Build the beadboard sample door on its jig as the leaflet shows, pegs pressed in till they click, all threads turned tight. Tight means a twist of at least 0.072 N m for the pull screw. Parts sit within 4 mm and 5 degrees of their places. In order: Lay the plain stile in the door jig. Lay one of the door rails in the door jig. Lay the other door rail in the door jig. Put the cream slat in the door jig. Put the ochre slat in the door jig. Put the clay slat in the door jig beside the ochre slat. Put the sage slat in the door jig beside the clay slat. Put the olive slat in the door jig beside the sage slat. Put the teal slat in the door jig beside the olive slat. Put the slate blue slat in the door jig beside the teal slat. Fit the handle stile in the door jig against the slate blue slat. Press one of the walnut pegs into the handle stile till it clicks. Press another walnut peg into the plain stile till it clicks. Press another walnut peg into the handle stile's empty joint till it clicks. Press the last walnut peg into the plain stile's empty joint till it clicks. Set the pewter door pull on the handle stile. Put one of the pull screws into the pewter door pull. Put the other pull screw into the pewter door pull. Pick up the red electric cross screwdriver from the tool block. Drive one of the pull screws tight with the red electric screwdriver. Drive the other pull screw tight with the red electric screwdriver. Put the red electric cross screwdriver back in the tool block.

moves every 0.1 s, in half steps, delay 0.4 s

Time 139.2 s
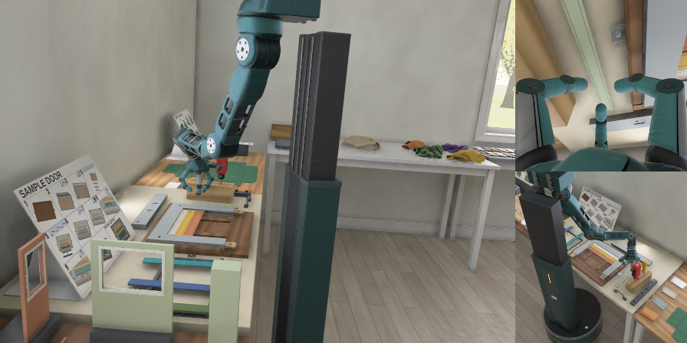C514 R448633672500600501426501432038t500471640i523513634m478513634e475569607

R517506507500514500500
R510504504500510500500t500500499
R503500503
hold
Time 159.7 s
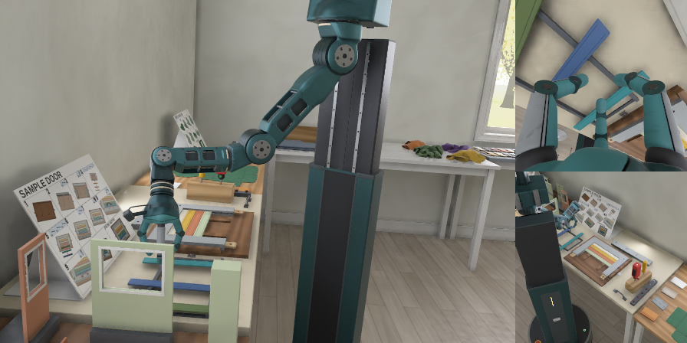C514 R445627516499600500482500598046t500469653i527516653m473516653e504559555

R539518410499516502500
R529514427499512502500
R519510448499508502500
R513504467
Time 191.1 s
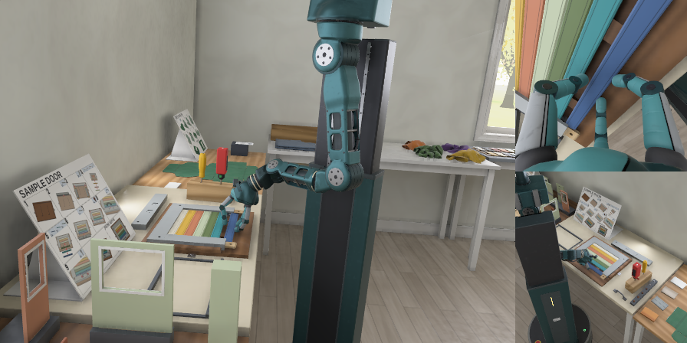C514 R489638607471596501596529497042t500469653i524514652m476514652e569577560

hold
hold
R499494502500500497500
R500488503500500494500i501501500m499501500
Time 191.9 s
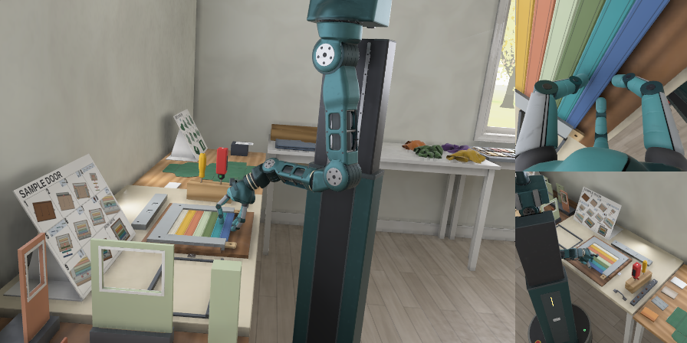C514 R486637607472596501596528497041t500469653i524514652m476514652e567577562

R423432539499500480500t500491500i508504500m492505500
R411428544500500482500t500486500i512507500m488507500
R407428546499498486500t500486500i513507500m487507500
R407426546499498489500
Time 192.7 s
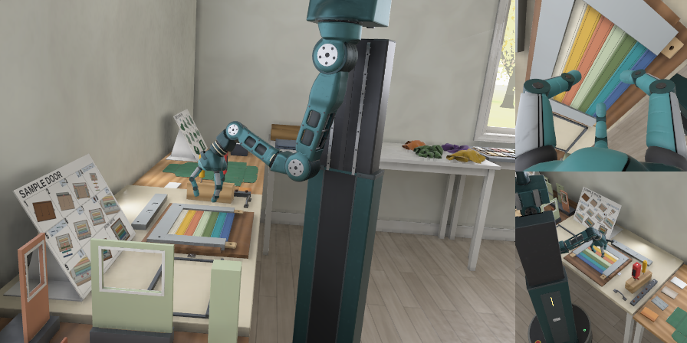C514 R463614619494600500600506498071t500455653i538522652m462522653e540577583

R407426546
R407426546501500498500
R408428544
R411428544500498500500
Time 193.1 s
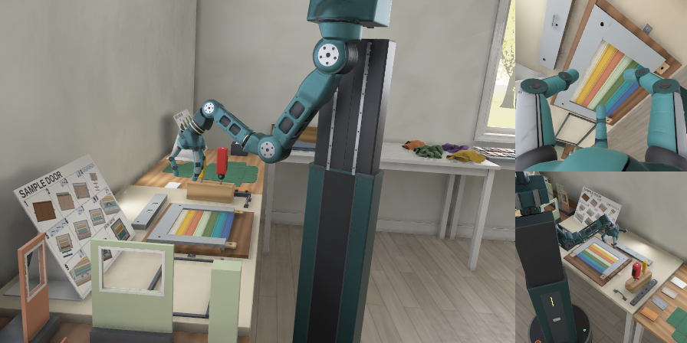C514 R444599629498600500600502498077t500453653i541524652m459523652e518567595

R420436539
R433446534
R453464523
R471476515
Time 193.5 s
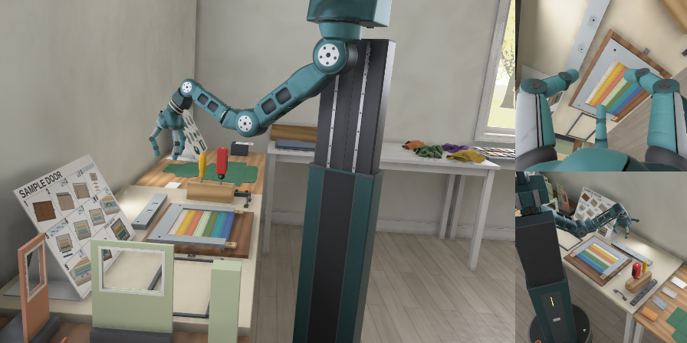C514 R425584639500600500600500498077t500453653i541524652m459523652e499549606

R486490507
hold
hold
hold
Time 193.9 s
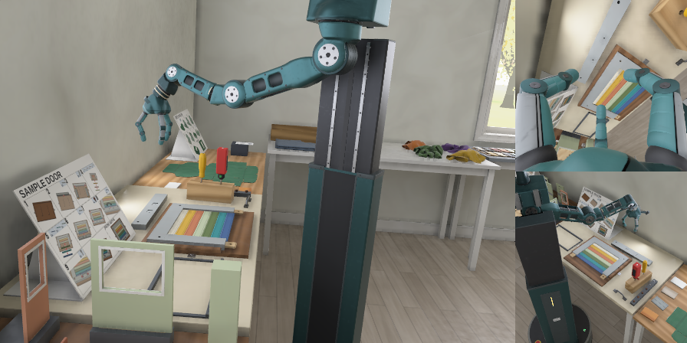C514 R412574645500600500600500499077t500453653i541524652m459523652e487527612

R500502500
R500508500e500510500
R501518498e500520500
R501530498e500532500
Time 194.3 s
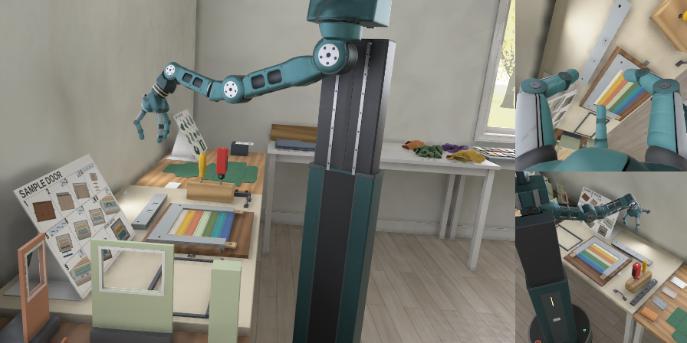C514 R411573646500600500600500499077t500453653i541524652m459523652e486523613

R500538500e500538500
R500548500e500544500
R500554500e500546500
R500552500e500546500
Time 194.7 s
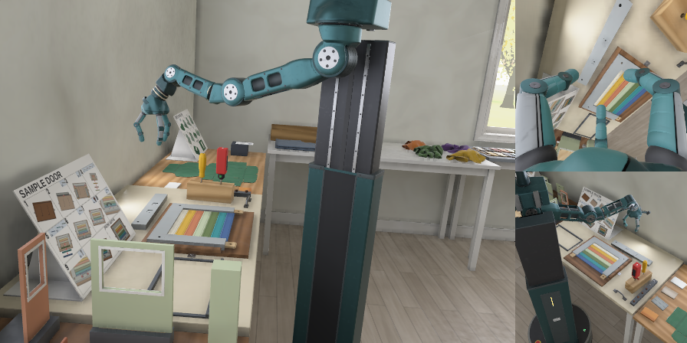C514 R411576646500600500600500499077t500453653i541524652m459523652e486526613

R500546500e500546500
R500544500e500546500
R501546498e500546500
R501542498e500544500
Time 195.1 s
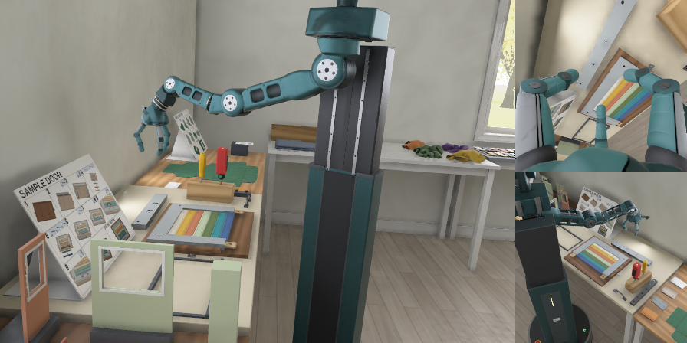C514 R411586646500600500600500499077t500453653i541524652m459523652e486534613

R500538500e500542500
R500540500e500542500
R500542500e500542500
R500544500e500542500
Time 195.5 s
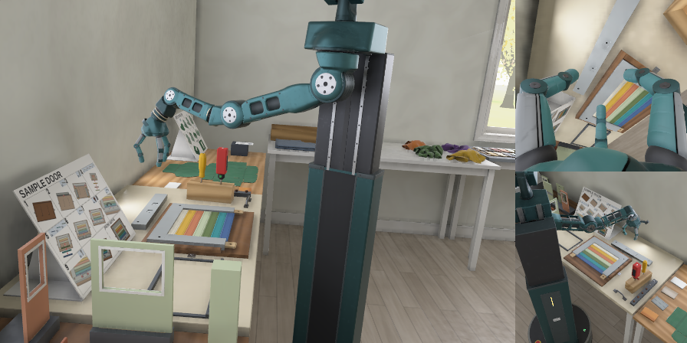C514 R411596646500600500600500499077t500453653i541524652m459523652e486544613

R500542500e500542500
R500542500e500542500
R500540500e500542500
R500542500e500544500
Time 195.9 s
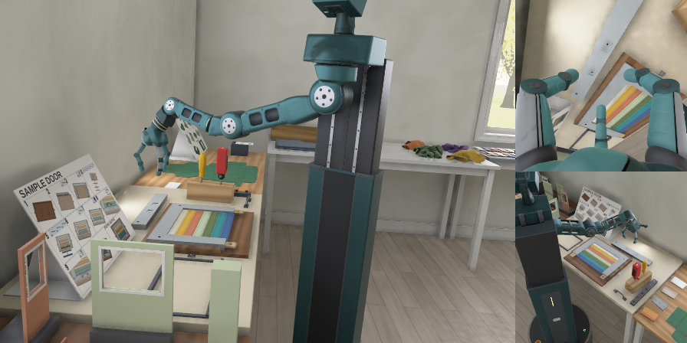C514 R411604646500600500600500499077t500453653i541524652m459523652e486553613

R500544500e500546500
R501546498e500548500
R501544498e500546500
R500544500e500542500
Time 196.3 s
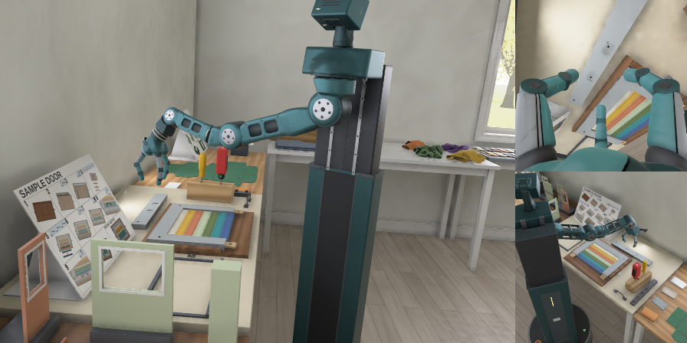C514 R411613646500600500600500499077t500453653i541524652m459523652e486561613

R500542500e500542500
R500542500e500542500
R502538501e500542500
R502530501e500540500
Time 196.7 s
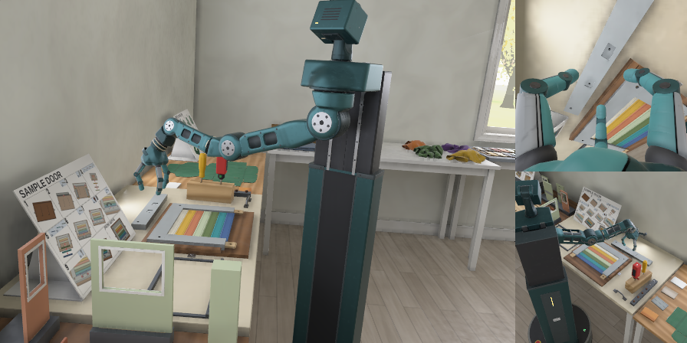C514 R411623645500600500600500499077t500453653i541524652m459523652e486571613

R500520500e499530502
hold
hold
hold
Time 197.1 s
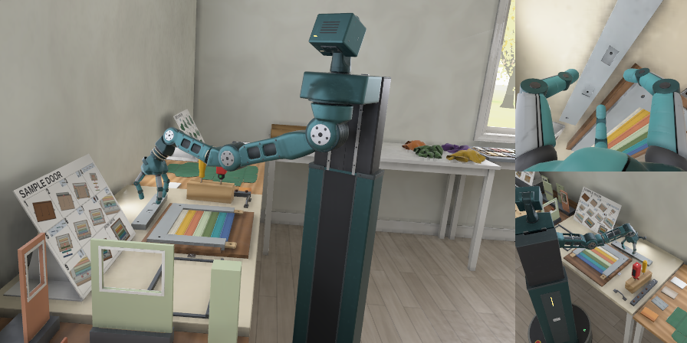C514 R411631646500600500600500499077t500453653i541524652m459523652e486580613

hold
hold
R500506500
R500512500
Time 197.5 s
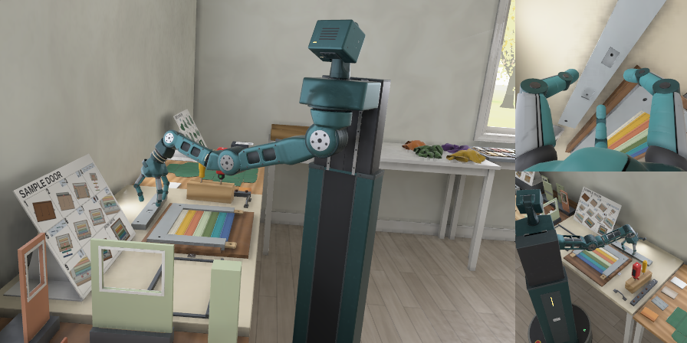C514 R411633646500600500600500499077t500453653i541524652m459523652e486583613

R501520498
R503524500
R500526500
R500524500
R500520500
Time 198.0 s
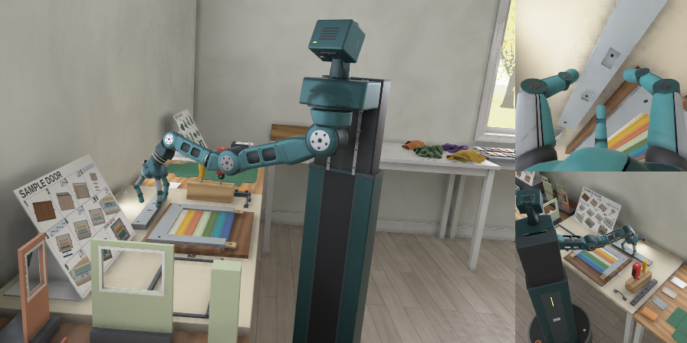C514 R411634646500600500600500499077t500453653i541524652m459523652e486583613

R500518500501498498500
R499512502
R500506500500500500500
hold
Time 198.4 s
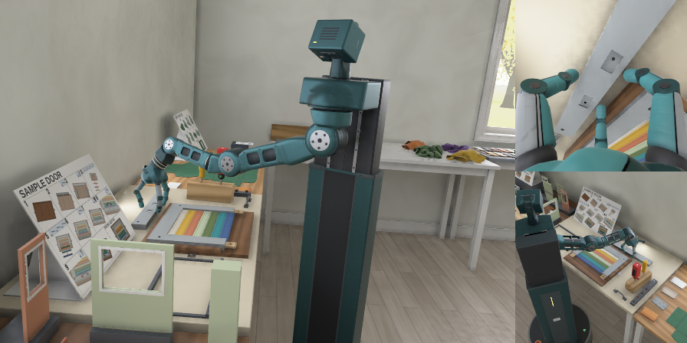C514 R411639646500600500600500499077t500453653i541524652m459523652e486584613

hold
R500502500
Rt500505500i496498500m504498500
R500500500
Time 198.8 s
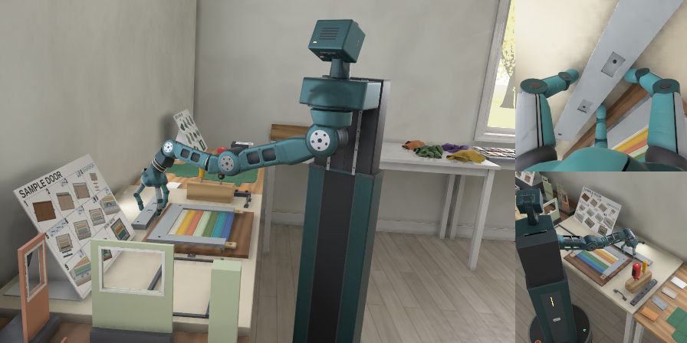C514 R411642646500600500600500500077t500453653i541524652m459523652e486584613

Rt500505500i496498500m504498500
Rt500500499i496498500m504498500
Rt500499500i496498500m504498500
Ri496498500m499500500
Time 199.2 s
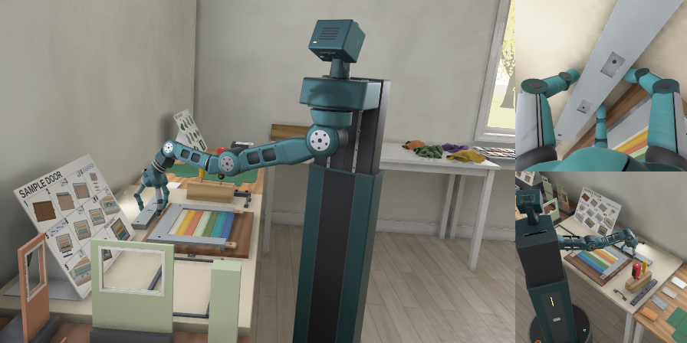C514 R411642646500600500600500500074t500455653i540523652m461523652e486584613

Ri496498500m499501500
Ri496498500
Ri499500500m501499500
Rt500505499i496498499m506497499
Rt500509498i492495498m510494498
Rt500511498i489494497m512493497
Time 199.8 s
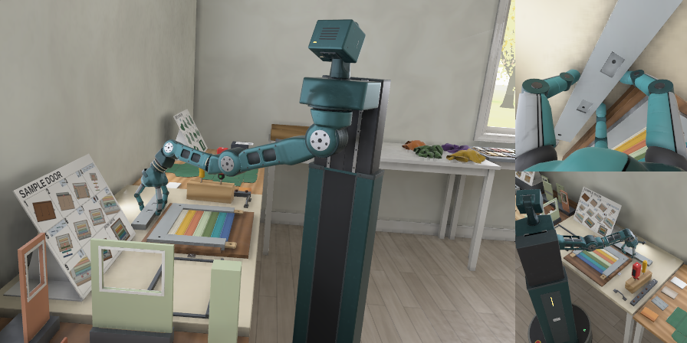C514 R411642646500600500600500500068t500455653i534520652m463521652e486584613

Rm509495498
Rt500512498i491494498
Rt500511498i493495498
Ri493495498
Ri494495498m506496499
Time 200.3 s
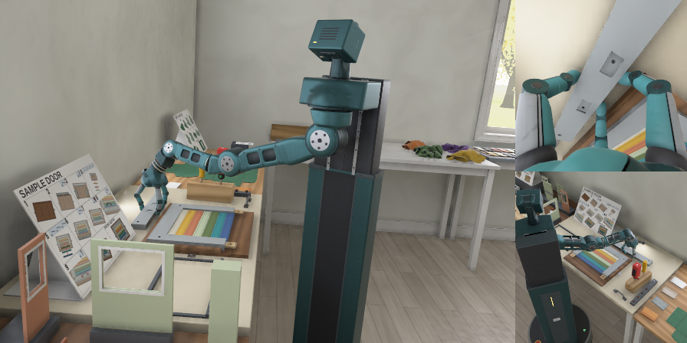C514 R411642646500600500600500500061t500456652i531518652m468518652e486584613

R500496500i494494498m505495499
R500494500i494494498m505495499
R500484500i494494498m505495498
R500474500i494494498m505495498
R501466498i495493498m505494498
R501462498i495493498m504494498
R500464500i495493498m504494498
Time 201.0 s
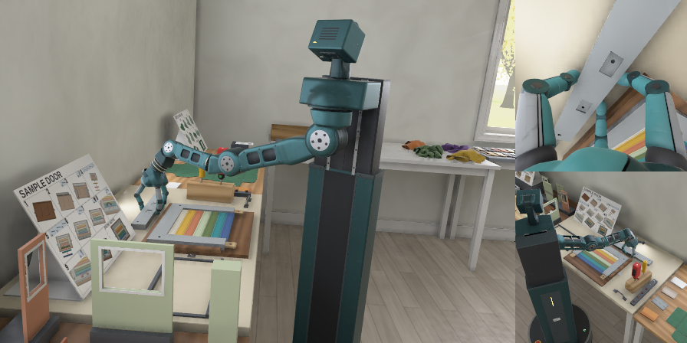C514 R411642646501600500600499500059t500456652i530517652m469518652e486584613

R500472500i495492498m504494498
R500484500i495492498m504494498
Ri496492498m503494499
R500496500i496492498m503494499
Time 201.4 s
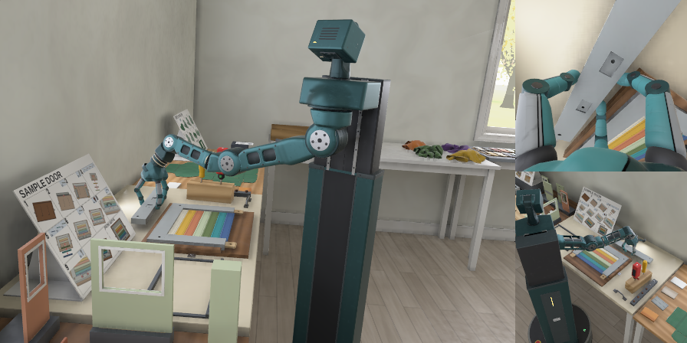C514 R411636646500600500600500500059t500456652i530517652m470518652e486584613

Ri496492498m503493499
Ri496492498m503493498
R500496500i496492498m503493498
R500490500i496492498m503493498e500492500
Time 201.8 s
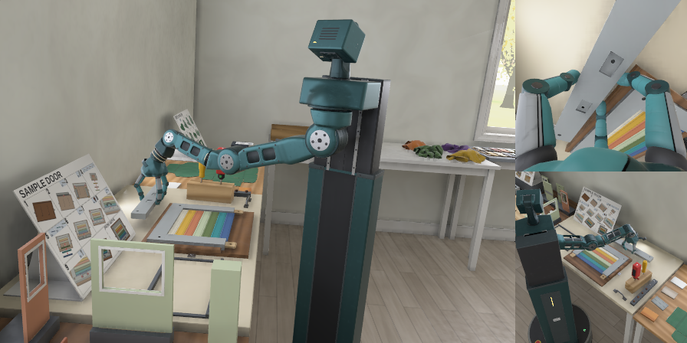C514 R411632646500600500600500500059t500456652i530517652m470518652e485583613

R501480498i497492498m502493499e500482500
R501468498i497492498m502493499e500470500
R501460498i497492498m502493499e500460500
R500452500i497492498m502493499e500454500
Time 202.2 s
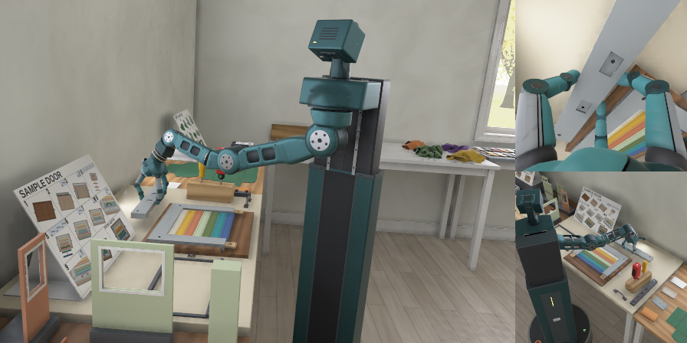C514 R411632646500600500600500500059t500456652i530517652m470518652e485583613

R502444501i497492499m502492499e499452502
R502442501i497492499m502492499e499452502
R500448500i497492499m502492499e500454500
R501454498i496492498m502492499e500456500
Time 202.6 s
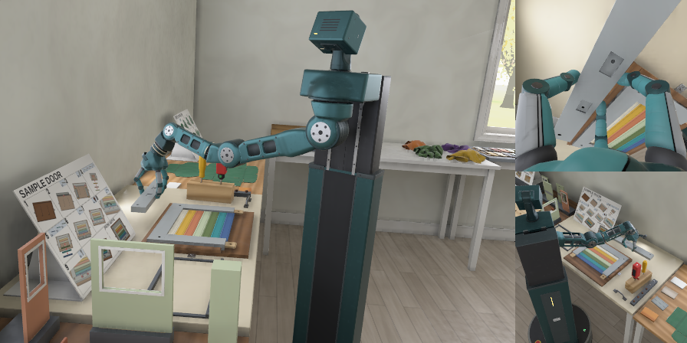C514 R411625646500600500600500500059t500456652i530517652m469518652e485577613

R501456498i496492498m502492499e500456500
R500454500i496492498m502492498e500454500
R500454500i496492498m502492498e500456500
R500454500i496492498m502492498e500458500
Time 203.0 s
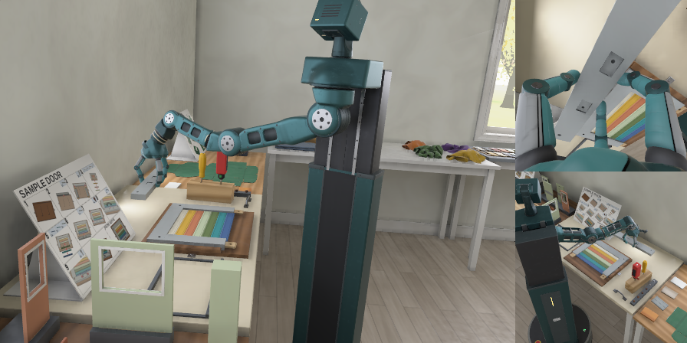C514 R411614646500600500600500500060t500456652i530517652m469518652e485567613

R501458498i496492498m502493499e500460500
R501460498i496492498m502493499e500458500
R501456498i496492498m502493499e500456500
R502454501i496492498m502492499e500454500
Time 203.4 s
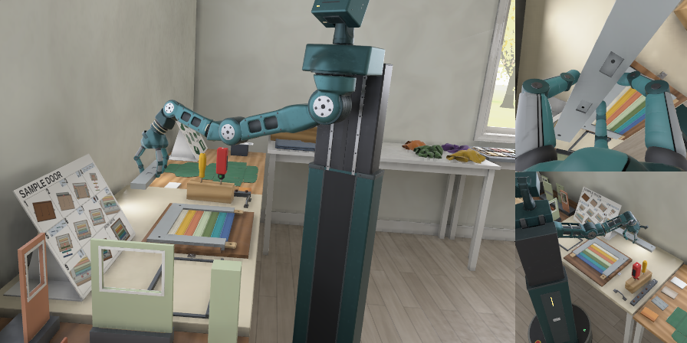C514 R411605646500600500600500500059t500456652i530517652m470518652e485558613

R502450501i496492498m502492499e500454500
R502450501i496492498m502492499e500454500
R500452500i496492498m502492499e500454500
R501454498i496492498m502492499e500456500
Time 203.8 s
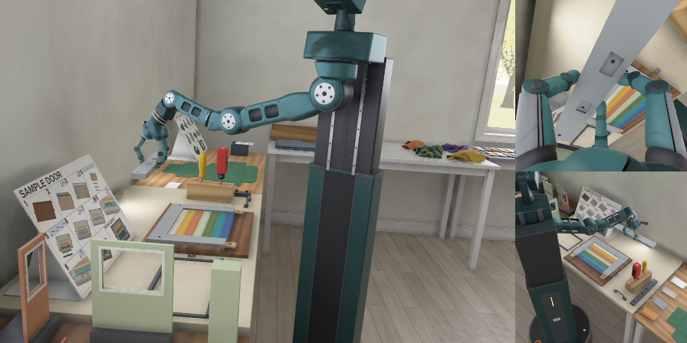C514 R411596646500600500600500500059t500456652i530517652m469518652e485549613

R501454498i496492498m502492499e500456500
R501454498i496492498m502492498e500454500
R500452500i496492498m502492498e500452500
R500456500i496492498m502492498e500454500
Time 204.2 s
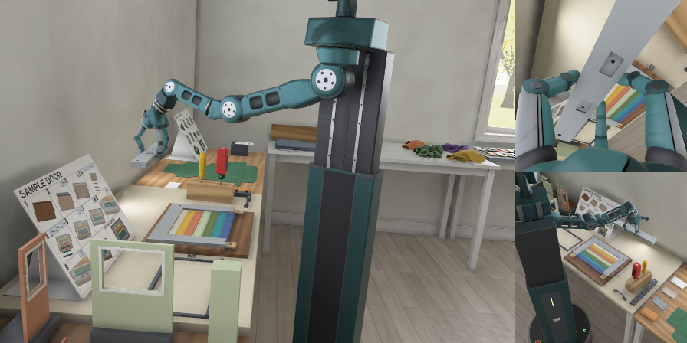C514 R411586646500600500600500500059t500456652i530517652m469518652e485539613

R500462500i496492498m502493499e500458500
R501472498i496492498m502493499e501466498
R500484500i496492498m502493499
Ri496492498m502493499
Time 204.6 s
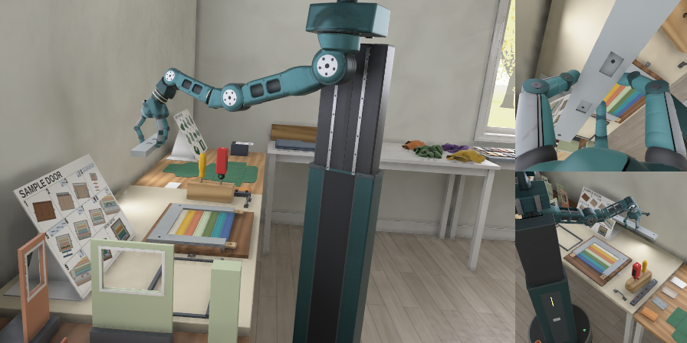C514 R411577646500600500600500500059t500456652i530517652m470518652e485530613

Ri496492498m502493499
R500494500i496492498m502493499
Ri496492498m502492499
Ri496492498m502492499
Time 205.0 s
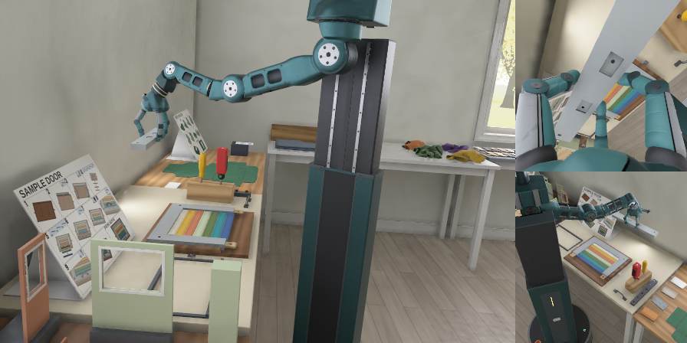C514 R411573646500600500600500500059t500456652i530517652m469518652e486523613

R505500497i496492498m502492499
R517506493i496492498m502493499
R532518488i496492498m502493498
R552532480i496492498m502492498
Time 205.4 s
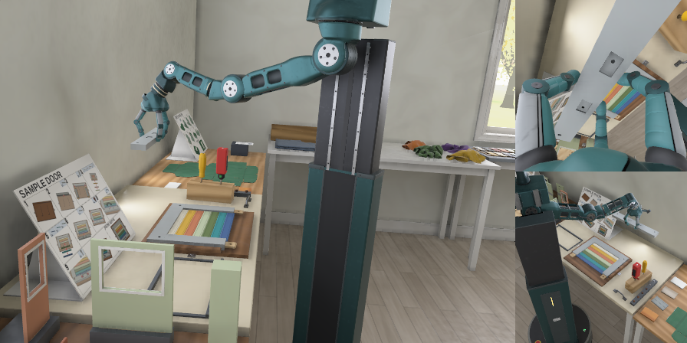C514 R411572646501600500600499500059t500456652i530517652m469518652e485523613

R572544473i496492498m502493498
R590556464i496492498m501493499
R599560459500502500500i496492498m501493499
R603564458i496492498m501493499
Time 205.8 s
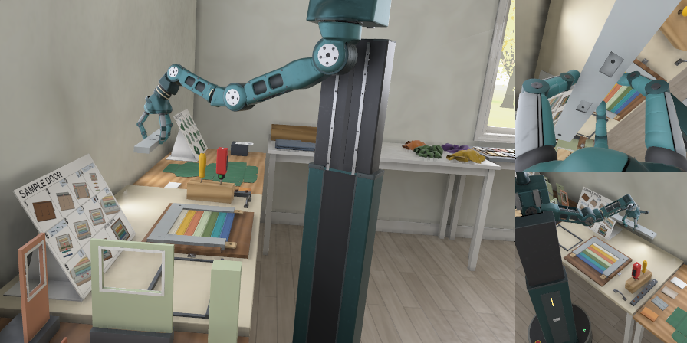C514 R415575644500600500600500500059t500456652i530517652m469518652e488529612

R604564461i496492498m502493499
R602566462i496492498m502493499
R601566461i496492498m502493499
R602566459500502500500i496492498m502493499
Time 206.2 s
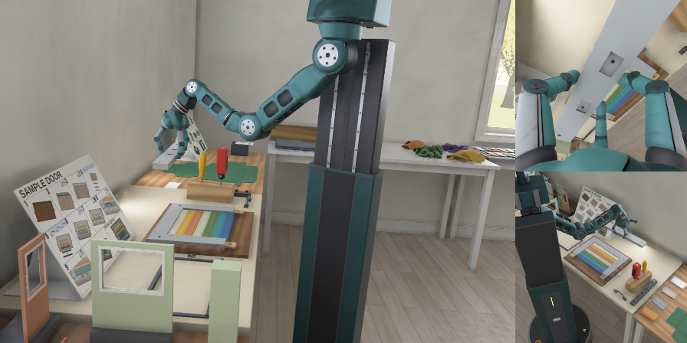C514 R434587636500600501600500499059t500456652i530517652m469518652e502552605

R602566459i496492498m502493499
R603566458i496492498m502493499
R602566459i496492498m502493499
R602568459i496492498m502493499
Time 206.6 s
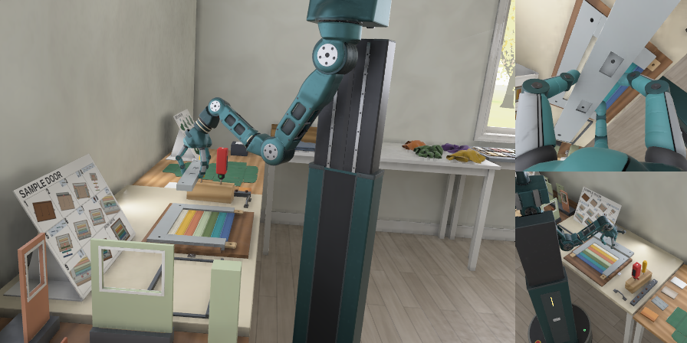C514 R455601628500600501600500499059t500456652i530517652m469518652e521568595

R601568461498502499500i496492498m502493499
R601566461i496492498m502493499
R598562461i496492498m502493499
R587556464i496492498m502493499
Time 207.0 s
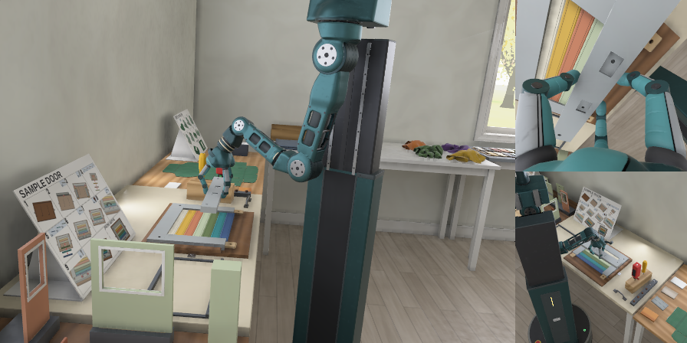C514 R476615619499600501600501498059t500456652i530517652m469518652e542577583

R569546473i496492498m502493499
R547530483i496492498m502493499
R528518490i496492498m502493499
R512508495501500498500t500512498i496492498m502493499
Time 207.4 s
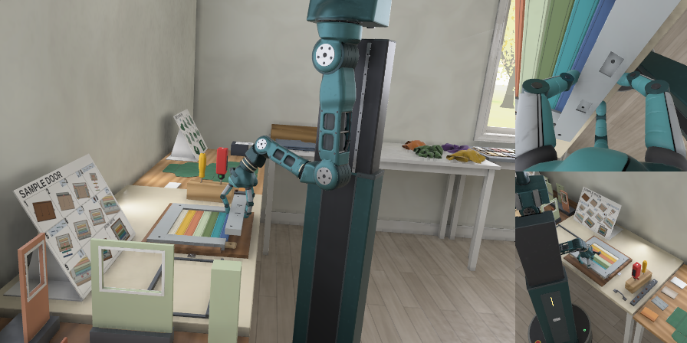C514 R497629610500600500600500497059t500456652i530517652m469518652e561579568

Ri496492498m502493499
Ri496492498m502493499
Ri496492498m502493499
R500500500i496492498m502493499
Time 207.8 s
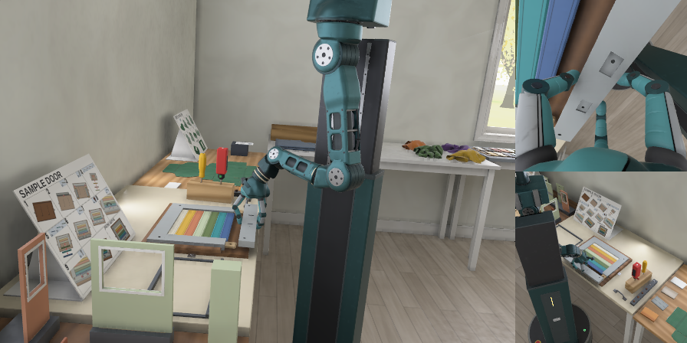C514 R506635607500600500600500497059t500456652i530517652m469518652e569577559

R500504500i496492498m502493498
R498510499i496492498m502492498
R497514500i496492498m502493499
R496514499i496492498m501493499
R492510501i496492498m501493499
